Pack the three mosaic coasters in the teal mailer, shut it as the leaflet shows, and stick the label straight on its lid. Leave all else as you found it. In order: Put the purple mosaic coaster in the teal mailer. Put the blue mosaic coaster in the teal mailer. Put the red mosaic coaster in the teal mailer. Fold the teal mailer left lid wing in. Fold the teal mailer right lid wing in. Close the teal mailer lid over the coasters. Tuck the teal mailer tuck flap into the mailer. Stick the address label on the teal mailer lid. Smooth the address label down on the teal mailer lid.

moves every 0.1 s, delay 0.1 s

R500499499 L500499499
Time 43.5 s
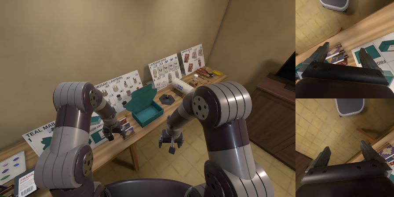C544 R531668328500600500400500500094e539549296 L451676346499600500400499500094e452559311

B501498502
B503491508
B506482517
B510473526
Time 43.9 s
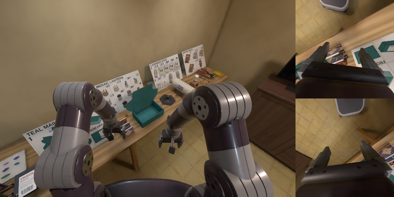C544 R532667328500600500400500500094e541549296 L452677346500600500400500500094e454559311

B514464535
B517456542
B520450548
B522445553
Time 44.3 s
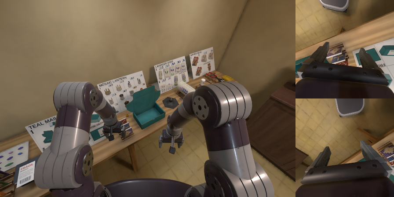C544 R531667328500600500400500500094e540549296 L451676346499600500400499500094e453559311

B524440558
B526437561
B527435564
B527435564
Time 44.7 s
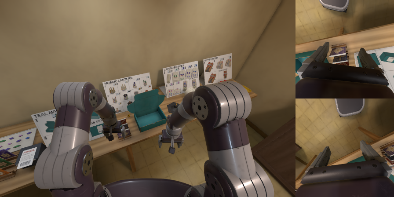C544 R531667328500600500400500500094e539549296 L451676346499600500400499500094e452559311

B527434564
B526436562
B525439559
B523444554
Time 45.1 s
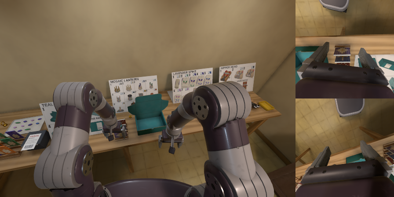C544 R531668328500600500400500500094e539549296 L451676346499600500400499500094e452559311

B520450549
B517456543
B515462536
B511471527
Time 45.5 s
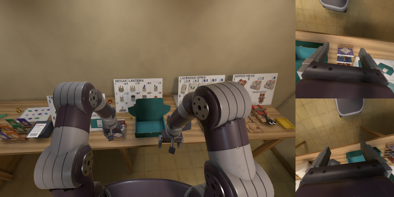C544 R531668328499600500400499500094e538549295 L451676345499600500400499500094e451559310

B507480519
B504489511
hold
hold
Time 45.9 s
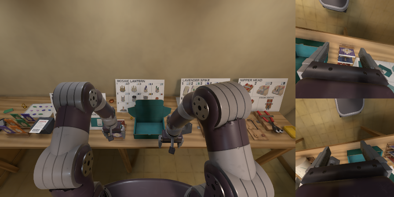C544 R531668328499600500400499500094e538549295 L450676345499600500400499500094e451559310

hold
hold
hold
R507494510508500502500 L499506502508500500500
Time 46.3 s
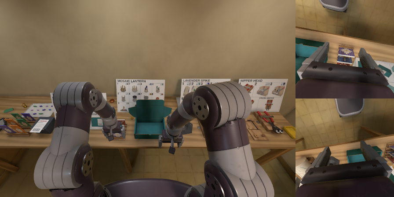C544 R531668328500600500400500500094e539549296 L451676346499600500400499500094e452559311

R511489520515500503500 L497513505515500501500
R512488520516500502500 L496513504516499501500
R510490517515500502500e505497494 L497509504515499501500e499509491
R510491516514500501500e503496499 L498509504514500501500e500516476
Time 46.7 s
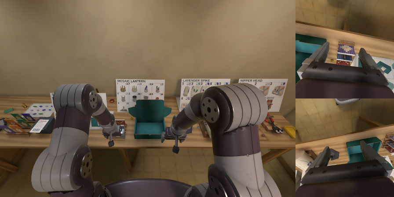C544 R535663336496598521400496500094e543546291 L450682348499598520400499499094e452562309

R511490517514500500500 L498509504514500501500
R511489517514500500500 L498509503514500501500
R511489518514500500500 L499510503514500501500
R512490517514500500500 L499511503514500501500
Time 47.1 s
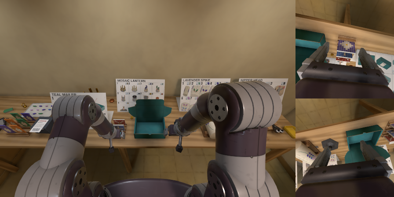C544 R540659344496592540400496499094e545544290 L450686350498592539400498500094e452567305

R512489517514500499500 L496510503514499502500
R512489517515501499500 L494510504514499502500
R513487520517501499500 L495512505517499502500
R514485522519502498500 L495515506519499502500
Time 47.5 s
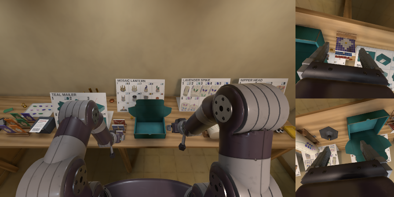C544 R545654352497581559400497499094e547544289 L448691353496582558400497498094e451576307

R515484523519502498500 L495518507519500501500
R515486523519502498500 L495519507519501500500
R513488523519502497500 L495518506518502498500
R511490521517500494497 L497514504514503498500
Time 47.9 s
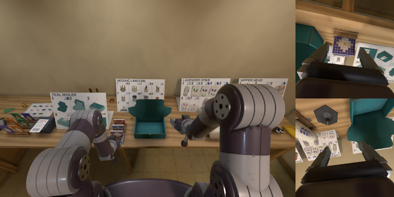C544 R551648362501562578400501501094e549547293 L446699356498564577400498498094e447593311

R508493515512495490500 L498508502509502498500
R504496508507493489500 L499503500
R502498502503496493500
hold
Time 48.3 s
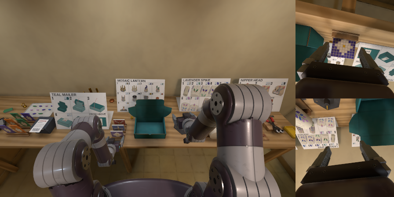C544 R553647366503552585401514495091e550550297 L446701357500558582400500500094e445599312

R500499499500500500500
hold
hold
hold
hold
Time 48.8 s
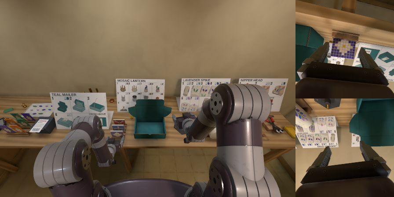C544 R553647367503552585401514495091e550550297 L446701357500558582400500500094e445599312

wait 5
R500499498 L500499498
hold
hold
hold
R502498503502495494496 L501502507501499500500
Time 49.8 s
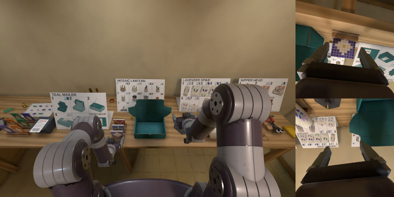C544 R553646366503552585401514495091e550550297 L446701357500558582400500500094e445599312

R503498507503491488493 L502504514501498500500
R503499510504489486500 L502506517500497500500
R502499510504488486497 L502505516500497500500
R502499509503487486500 L501502511500498500500
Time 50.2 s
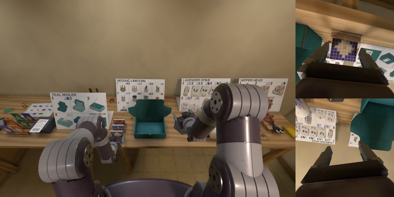C544 R554646370499548588407533481081e552552300 L446703364497557582400500496094e448602314

R502500508503486487497 L500500505500499500489
R501500508503486488500 L500499502
R501500508502485488497
R501500509502485488500
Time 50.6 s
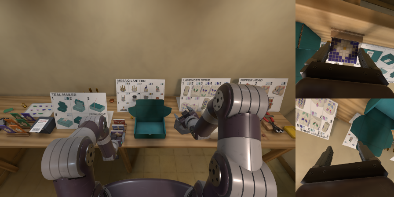C544 R555646375490546588421550464075e556554302 L447704365496557582400500495088e449602315

R501501508502485489500 L500496500
R500500507502484490500 L501484501
R500499506502483491495 L502472502499500500500
R500500506503483491500 L508471504493501500500
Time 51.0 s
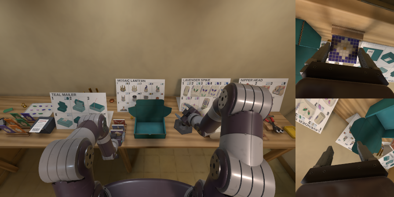C544 R555647378476546585440562450070e561556304 L447698366496558581400500495088e449596313

R501501506503484491500 L514478506486502499500
R501500506502483492500 L519482508482503498500
R500500506502483492495 L520485508481503498500
R499500506503483493500 L522486507480503498500
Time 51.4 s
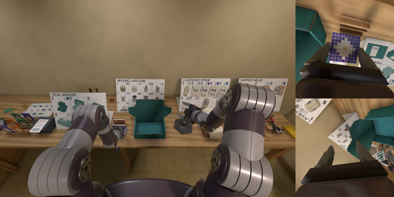C544 R555648381462548579463570440065e566558307 L453690369499575566400500499088e454581312

R499500505503483493500 L525488508480504497500
R500500504503482494500 L534490514481503496500
R500501504504482494495 L544492519482503496500
R500501505504482495500 L553496519483502497500
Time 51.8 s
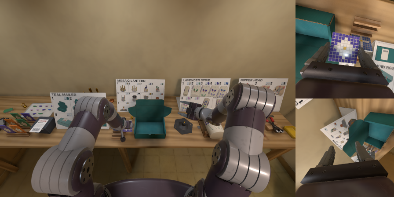C544 R555648384447549570486576436060e571562310 L467687374505590542400504502088e460575314

R500500505504483495500 L557499516485502498500
R500500502503490497500 L558503509490501499500
R500499499501497499500 L557505502494500500500
L556505499496499502500
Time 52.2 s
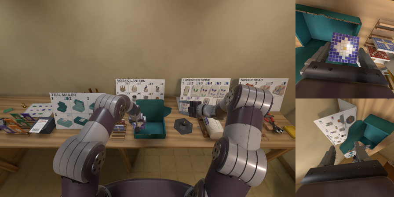C544 R555649385439549562500579438060e573564312 L489688379504596527400504501088e472581319

L552506498497499504500
L532504498
L512501499
L500499499
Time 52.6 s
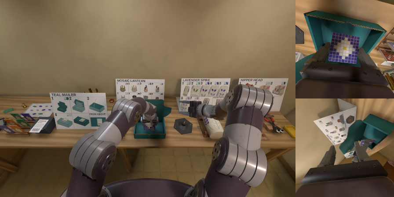C544 R555649385439549562500578438060e572564312 L504690379500597524400500500088e482586320

L498499499500500500500
hold
hold
L500520500499500500500
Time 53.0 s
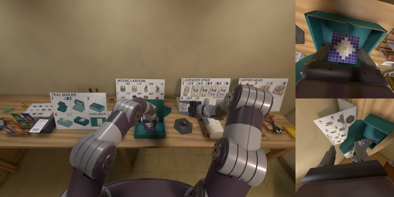C544 R555649385439549562500579438060e573564312 L504690379500597524400500500088e482586320

L499541502
L498547503498499500500
L499538505
L500527505498500499500
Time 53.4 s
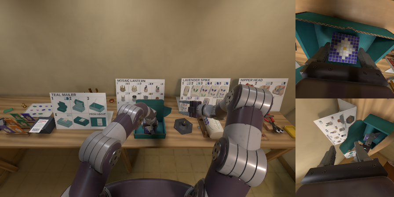C544 R555649385439549562500578438060e573564312 L504707381499598521400499499088e484600325

L499520503497500499500
L499515503497500499500
L499514502497500500500
L499510500
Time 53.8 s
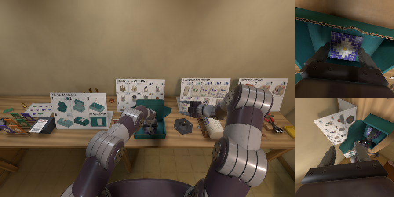C544 R555649385439549562500579438060e573564312 L504713383500599516400500499088e484609328

hold
hold
L499499499500500500500
hold
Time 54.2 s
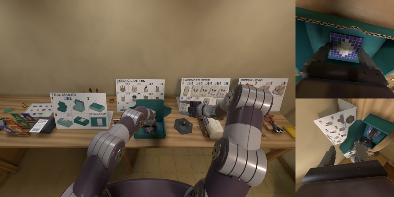C544 R555649385439549562500579438060e573564312 L504714383499599516400500499087e484609328

hold
hold
L499501499500500500510
L498499498500501499500
L497481495501501497500
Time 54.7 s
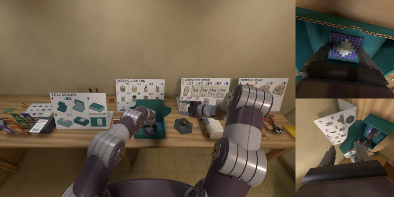C544 R555649385439549562500579438060e573564312 L504714383500599516400500499094e484609328

L496460492503501494500
L493449490505501494500
L487450489505501495500
L473463490506500497500
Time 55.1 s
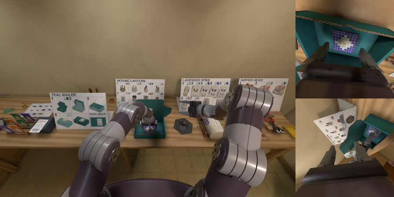C544 R555649385439549562500579438060e573564312 L502698380507597521400507502094e479589323

L459478491506500500500
L450489491506500501500
L447494491507499502500
L449497489510499502500
